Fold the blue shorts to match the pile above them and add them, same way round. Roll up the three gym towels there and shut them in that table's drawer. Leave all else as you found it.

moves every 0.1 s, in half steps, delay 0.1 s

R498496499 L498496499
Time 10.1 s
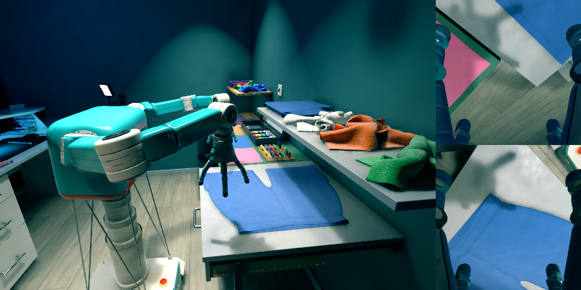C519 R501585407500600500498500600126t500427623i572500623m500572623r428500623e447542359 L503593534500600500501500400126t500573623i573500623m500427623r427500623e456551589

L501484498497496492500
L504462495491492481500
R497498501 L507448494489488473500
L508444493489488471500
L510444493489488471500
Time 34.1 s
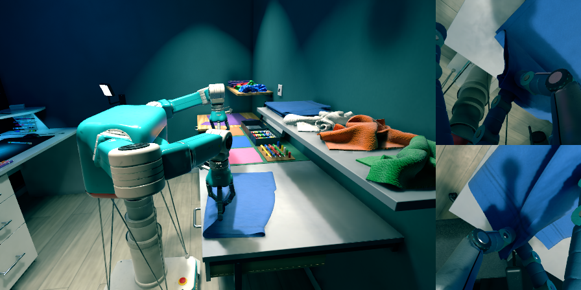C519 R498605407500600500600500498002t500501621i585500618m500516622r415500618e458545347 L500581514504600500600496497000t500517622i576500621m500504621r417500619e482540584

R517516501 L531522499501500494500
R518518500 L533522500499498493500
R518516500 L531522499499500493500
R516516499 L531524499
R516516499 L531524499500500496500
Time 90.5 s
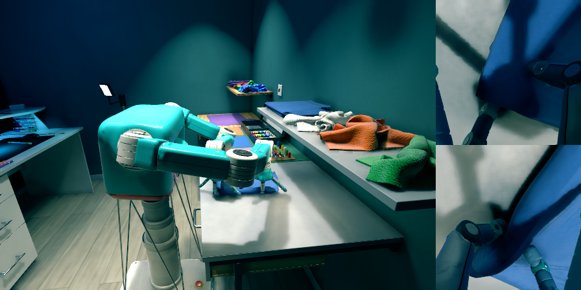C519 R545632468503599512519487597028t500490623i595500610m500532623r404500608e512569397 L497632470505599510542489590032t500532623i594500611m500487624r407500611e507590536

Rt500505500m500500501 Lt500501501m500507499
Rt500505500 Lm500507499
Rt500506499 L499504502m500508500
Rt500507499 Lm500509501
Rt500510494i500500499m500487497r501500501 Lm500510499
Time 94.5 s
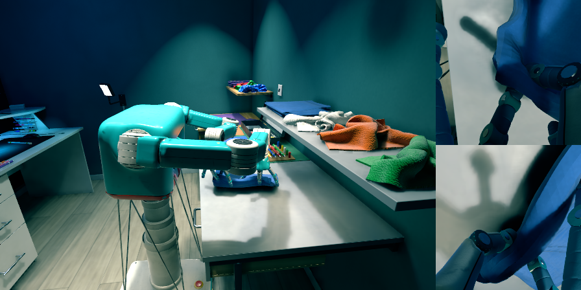C519 R542621470500600503530497595008t500503620i584500618m500524620r425500622e513562402 L494620478500600504558497582001t500528622i575500622m500513618r425500622e513577545

R490456502497514501500 L493454523497512501500e508456526
R490454502497514501500 L494456522497512501500e507446523
R490454502497514501500 L494456522497512501500e504454524
R490454502497514501500 L493456523497512501500
R490456502498512499500 L493456523499512502500
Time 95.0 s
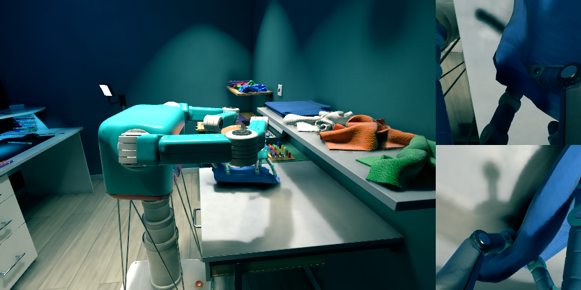C519 R539609470500600500542500591008t500503620i584500618m500524620r425500622e514555403 L493609484500600501567499574001t500528622i575500622m500513618r425500622e515564552

R488454501498512499500 L494454522500512500500e500460524
R488454501497514501500 L496454522500512500500e498446528
R488454501498516499500 L498456523500512500500e496456527
R488456501500516500500 L501456522500512500500e495470524
R487454499500516500500 L501454522500512500500e493470523
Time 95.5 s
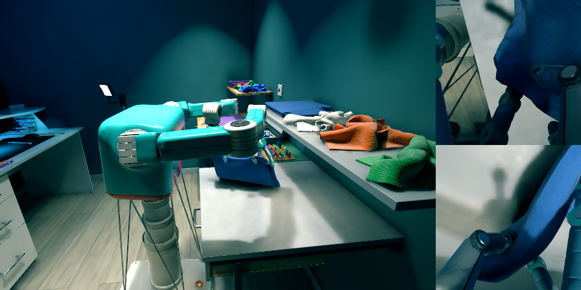C519 R536597471500600499553501585008t500503620i584500618m500524620r425500622e513548403 L492597490500600500575500566001t500528622i575500622m500513618r425500622e514553559

R487454499500516500500 L501454522500512500500e491460524
R487454500500516500500e499486497 L501454522500510500500e487450527
R487454500500516500500e496476500 L499454522500510500500e487456527
R487456499500516500500 L499456522500512500500
R488452501500516500500 L501454522500512500500
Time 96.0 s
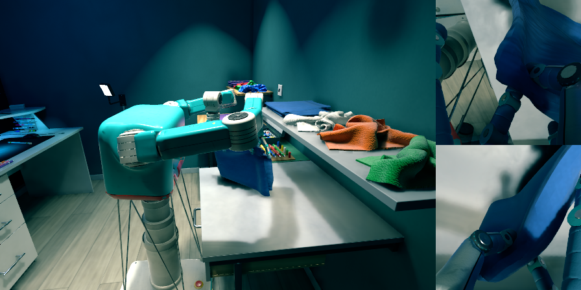C519 R533586471499600499566501576008t500503620i584500619m500524620r425500622e513542403 L492585496500600500582500557001t500528622i575500622m500513618r425500622e511542566

R488454501500516500500 L501456522500512500500
R489458499501516498500 L503460521503512499500e487472523
R487464499502516496500 L504464520504512497500m500527470e483460523
R487470500503518495500 L507470519503514495500e484468521
R486478502503520493500 L511478518503516493500
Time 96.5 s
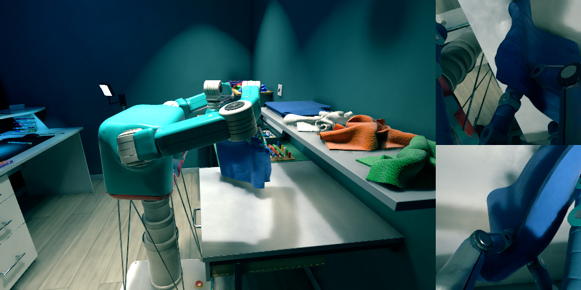C519 R530574471500600500576500565008t500503620i584500618m500524620r425500622e511535403 L494574502501600501588499547001t500528622i575500622m500513618r425500622e507534572

R488480503503520493500 L516482518503516493500
R488482503503520493500t500523480 L515482516504516491500e488482516
R486482502504520491500 L514482518504516491500e482470516
R486480502504520491500 L512482517504516491500e484478519
R486480502504520491500 L514482518504516491500e489490515
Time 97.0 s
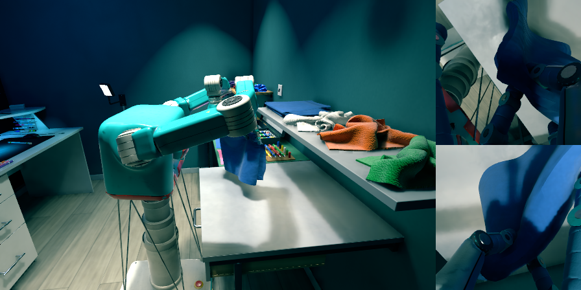C519 R527570472508600503587492549007t500503620i583500619m500523620r425500622e510531401 L498570507508600503594492533001t500528622i575500622m500514618r425500622e504529577

R486482502506522492500t500523479 L514482518504518491500e485484517
R486482502506522492500 L514482518504518491500e480476519
R485480504503520493500 L512482517504516491500e483482518
R487480505503518493500 L512482517504516491500
R488482503504520491500 L514482518502516490500
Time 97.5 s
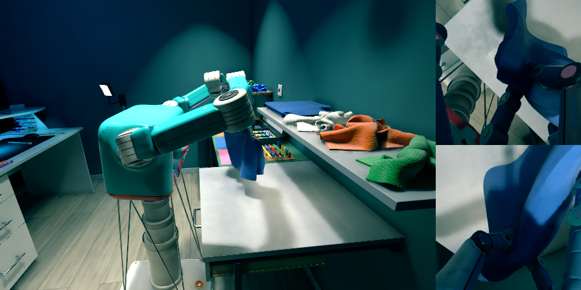C519 R524565473516599505594484531007t500503620i583500619m500523620r425500622e508527400 L502565512516599505597483517001t500528622i575500622m500514618r425500622e500524581

R486482502504520491500 L514484518502516490500
R486480502504520491500 L514482518504518491500
R486480502504520491500 L514482518504518491500e483488518
R486482502505520494500 L514482518504516491500e475480521
R485482504505520494500 L512482517504516491500e477486520
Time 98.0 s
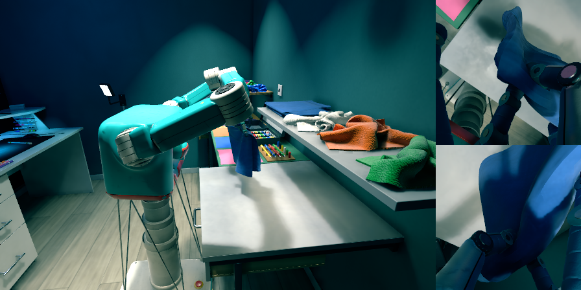C519 R521561473525597504596475512006t500503620i583500619m500523620r425500622e507523400 L507561517525597505597475501001t500528622i575500622m500514618r425500622e496523586

R486482502504520491500 L514482518503516493500
R488480503504520491500 L516482518503516493500
R488482503503520493500 L512484517504516491500
R490488502503512495500 L506488511
hold
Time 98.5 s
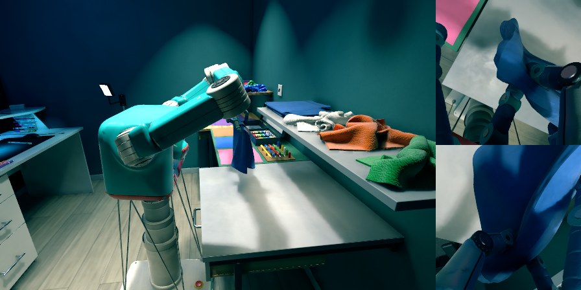C519 R518557474532595503595468492006t500503620i584500618m500522620r425500622e505518402 L511557522533594503593468485001t500528622i575500622m500514618r425500622e491522591

hold
hold
hold
hold
hold
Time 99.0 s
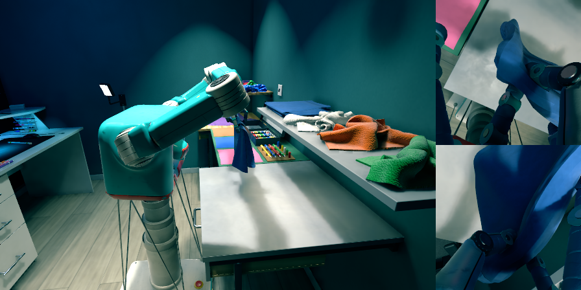C519 R518557475533594503594467491006t500503620i584500618m500522620r425500622e504518402 L512557522534594503593467484001t500528622i575500622m500514618r425500622e491522591

R499498497
hold
hold
hold
hold
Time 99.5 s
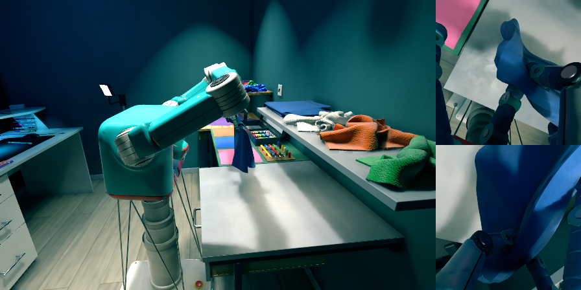C519 R518557475533594503594467491006t500503620i584500618m500522620r425500622e504518402 L512557522534594503593467484001t500528622i575500622m500514618r425500622e491522591

hold
hold
hold
hold
hold
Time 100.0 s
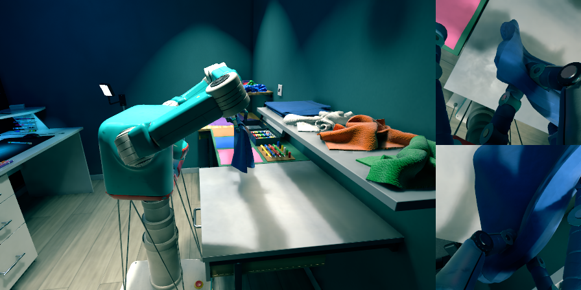C519 R518557475533594503594467491006t500503620i584500618m500522620r425500622e504518402 L512557522534594503593467484001t500528622i575500622m500514618r425500622e491522591

hold
hold
hold
hold
hold
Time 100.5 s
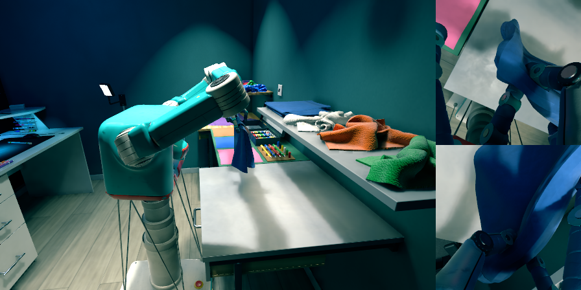C519 R518557475533594503594467491006t500503620i584500618m500522620r425500622e504518402 L512557522534594503593467484001t500528622i575500622m500514618r425500622e491522591

hold
hold
hold
hold
hold
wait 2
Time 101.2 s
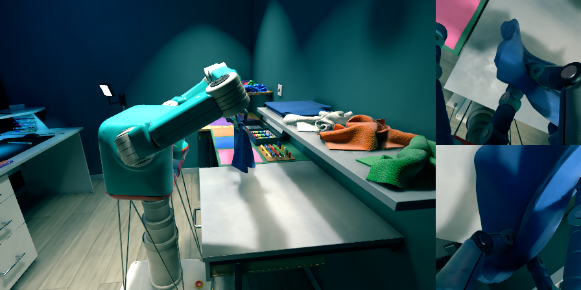C519 R518557475533594503594467491006t500503620i584500618m500522620r425500622e504518402 L512557522534594503593467484001t500528622i575500622m500514618r425500622e491522591

hold
hold
hold
hold
hold
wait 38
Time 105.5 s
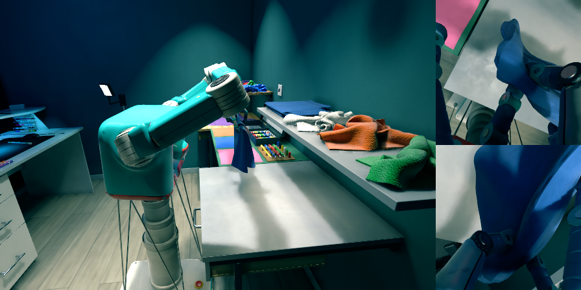C519 R518557475533594503594467491006t500503620i584500618m500522620r425500622e504518402 L512557522534594503593467484001t500528622i575500622m500514618r425500622e491522591

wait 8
R499494497 L497496501
R499488497e500492500 L497488501e503496499
R498478499e501486503 L497478501e504490500
R496468498e501480503 L496468500e503480499
R496462498e499474502 L496462500e501474498
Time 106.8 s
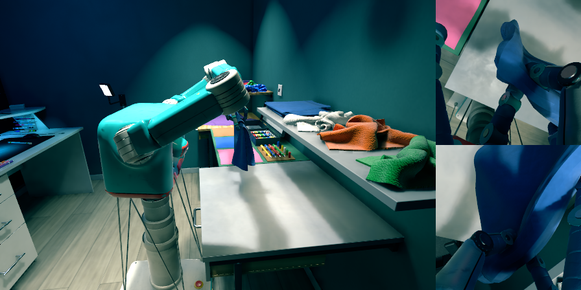C519 R518554475533594503594467491006t500503620i584500618m500522620r425500622e504516402 L512554522534594503593467484001t500528622i575500622m500514618r425500622e491521591

R498454499e499470502 L498454499e501470498
R498452499498500499500e498468504 L498450499501500498500e501466498
R499454497e499468502 L497454501e500466500
R498456499e500466500 L497458501e500466500
R498456499e498464499 L497456501e500464500
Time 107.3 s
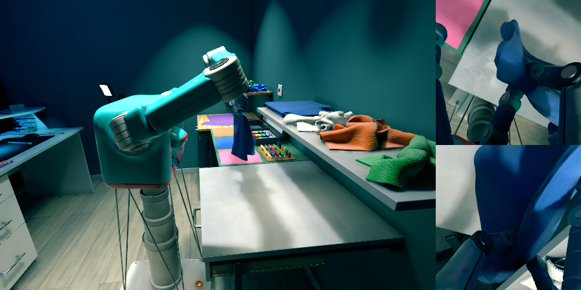C519 R518542474533594503594467491006t500503620i584500618m500522620r425500622e504508403 L512542522534594503593467483001t500528622i575500622m500514618r425500622e492512590

R499460497e498466499 L497458501e497464501
R498462499e498468499 L497460501e497466501
R498462499e500470500 L497462501e500470500
R498460499e500468500 L499462502e500468500
R498460499e500466500 L500462500e499466502
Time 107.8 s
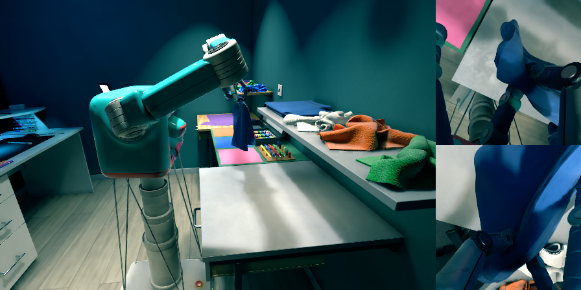C519 R518531474533594503594467491006t500503620i584500618m500522620r425500622e503498403 L512531522534594504593467483001t500528622i575500622m500514618r425500622e491502590

R498458499e500464500 L498458499e500464500
R498458499e500464500 L497458501e499464502
R498456499e500464500 L497456501e499462502
R498454499e500464500 L497454501e500462500
R498456499500500500500e501464498 L498456499e500462500
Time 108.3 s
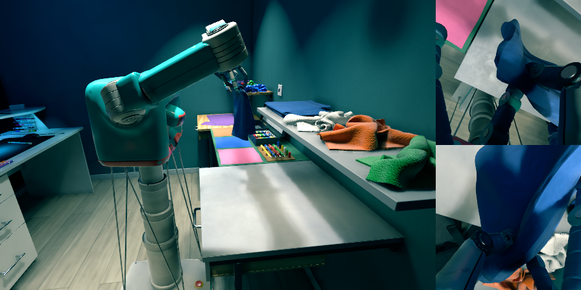C519 R518520475533594503594467491006t500503620i584500618m500522620r425500622e503488403 L512520522534594504593467483001t500528622i575500622m500514618r425500622e491492590

R499458497e501464498 L498458499e500462500
R499456497e501464498 L497458501e499462502
R498454499e500464500 L497454501e500462500
R497456501e500464500 L497456501e500464500
R496460498e500466500 L497460501e502466501
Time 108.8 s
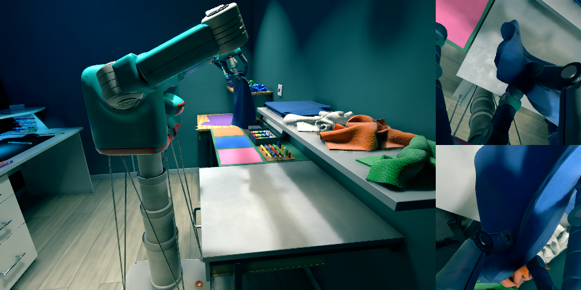C519 R518509474533594503594467491006t500503620i584500618m500522620r425500622e503478403 L512509522534594503593467483001t500528622i575500622m500514618r425500622e491482590

R496460498e503468499 L497460501e502466501
R498456499e502466501 L497456501e502464501
R498458499e502466501 L497456501e500464500
R498462499e502468501 L497460501e502466501
R498466499e504472500 L498466499e504470502
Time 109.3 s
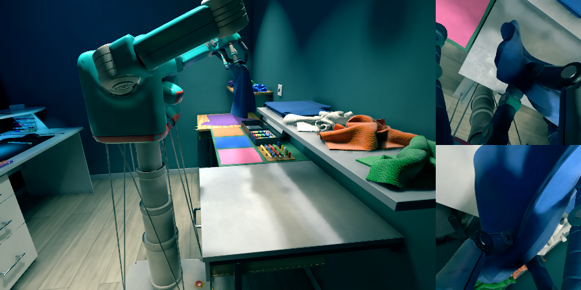C519 R518498474533594503594467491006t500503620i584500618m500522620r425500622e504469404 L512498522534594504593467483001t500528622i575500622m500514618r425500622e492472589

R496474498e504480500 L498476499e504478502
R496486498e504494500 L497486501e501490503
hold
hold
hold
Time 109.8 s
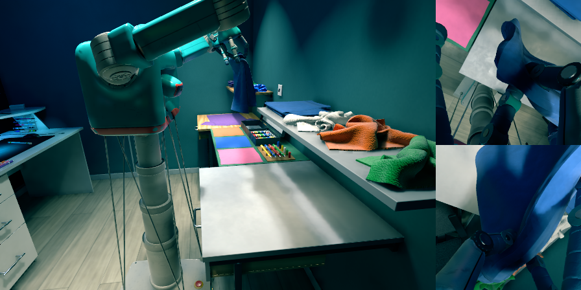C519 R518495474533594503594467491006t500503620i584500618m500522620r425500622e505465404 L512495522534594503593467484001t500528622i575500622m500514618r425500622e493467589

hold
hold
hold
hold
hold
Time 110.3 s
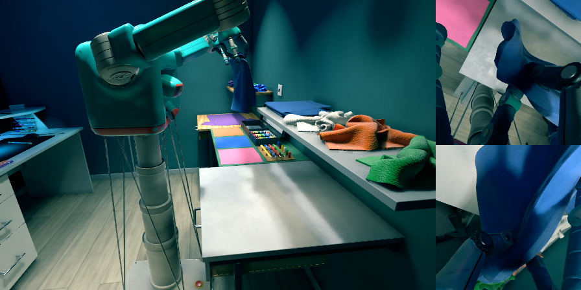C519 R518494474533594503594467491006t500503620i584500618m500522620r425500622e505465404 L512495522534594504593467484001t500528622i575500622m500514618r425500622e493467589

hold
hold
hold
hold
hold
hold
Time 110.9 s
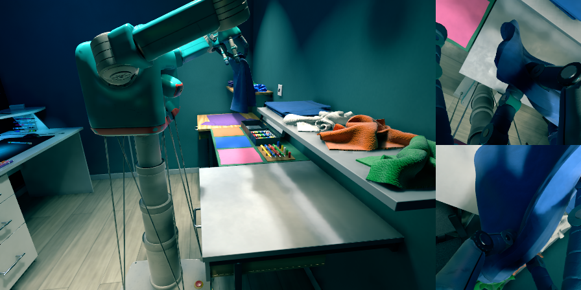C519 R518494474533594503594467491006t500503620i584500618m500522620r425500622e505465404 L512495522534594504593467484001t500528622i575500622m500514618r425500622e493467589

hold
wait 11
B501500505
B502500518
B504500537
R496496503 B506501551
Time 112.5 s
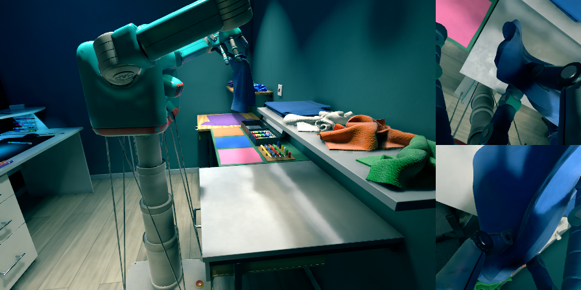C519 R519494477533594504594467494006t500503620i584500618m500522620r425500622e506465405 L511495524534594505593467487001t500528622i575500622m500514618r425500622e491467590

B507503555
L501498503 B506505553
B505506542
B504508522
hold
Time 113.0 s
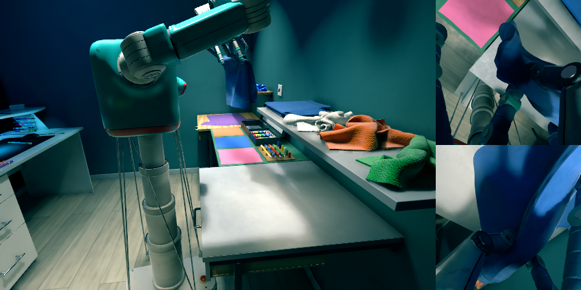C519 R520494494532594510594467512006t500503620i584500618m500522620r425500622e522465422 L504495539533594511594467505001t500528622i575500622m500514618r425500622e471467600

R498494495 L499496497
hold
hold
hold
hold
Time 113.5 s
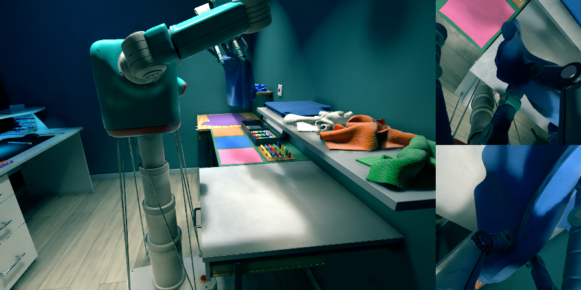C519 R520494494532594510594467512006t500503620i584500618m500522620r425500622e523465422 L504494539533594511594467505001t500528622i575500622m500514618r425500622e470467600

hold
hold
B500500500
hold
R502492501502502496500 L506492501500502496500
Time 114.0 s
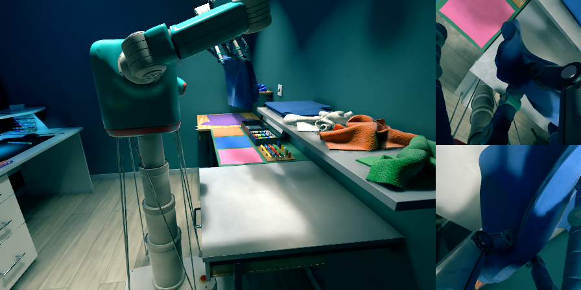C519 R520494494532594510594467512006t500503620i584500618m500522620r425500622e523465422 L504494539533594511594467505001t500528622i575500622m500514618r425500622e470467600

R514484504503504488500e490472493 L522486506501504487500e487484505
R522480506504506482500e483454490 L533482509504504482500e477472507
R520478505505508480500e480452491 L533478509505506480500e476472504
R518478504505508480500e483464494 L532478508502506481500e482484505
R520476505505508480500e487476499 L533478509502506481500e489494506
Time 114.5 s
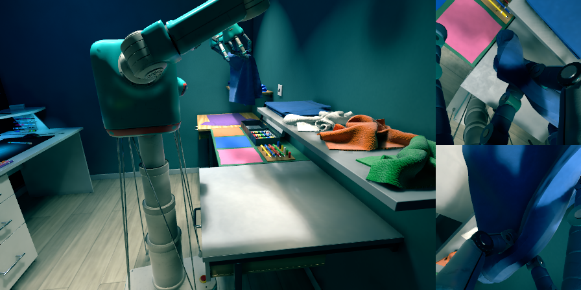C519 R525490495544589511589455506006t500504620i583500619m500522620r425500622e520457421 L512491541545589512589455500001t500528622i575500622m500514618r425500622e466463601

R522478506505508480500 L536480508504506482500
R522480506505508480500m500467479 L536480508504506482500
R520478505504506482500 L534480507502506481500
R520478505504506482500 L532480508503506479500
R523480507505508480500t500523480 L533482509503506479500
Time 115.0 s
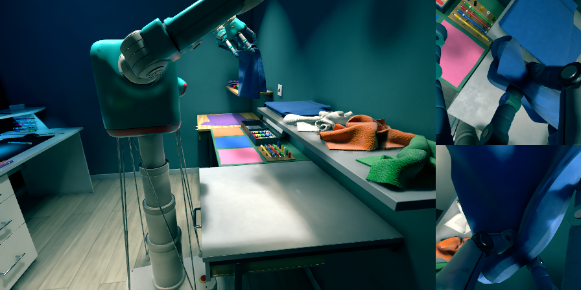C519 R532485497559580511580440498005t500504620i583500619m500522620r425500622e517452421 L522486543560580511580441493001t500528622i575500622m500514618r425500622e465462602

R526484506504506482500 L536486508504504482500m500526471
R528490506503504484500 L538492509502504486500
R533496504502504486500 L539496507500504485500
R535496505501502487500m500466478 L539496507500502485500
R532496506501502487500 L539496507501502487500
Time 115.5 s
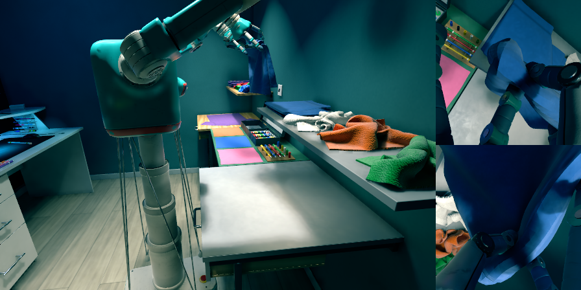C519 R541482498571569509570429492005t500504620i583500619m500523621r425500622e517452423 L533484545572569509570429489001t500528622i575500622m500514618r425500622e465465603

R533496504502502486500 L540496505501502487500
R535496505502502486500 L539498507502502486500
R535498505502502486500 L537498506500502485500
R532498506502502486500e500502504 L537496506500502485500
R532496506501502487500e500500504 L539496507502502486500
